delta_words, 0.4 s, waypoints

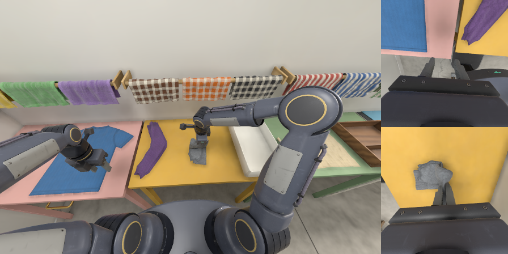R 49 578 408, -2 98 19, -6 -19 98, 7. L -375 519 220, 0 100 -1, 100 0 5, 48. Base. Head -3 49. Camera 691, 0 75 66, 100 0 0

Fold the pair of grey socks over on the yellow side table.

R left 1 down 1 near 23 tipaway 9 close 1 L right 0 B500500500 E499500
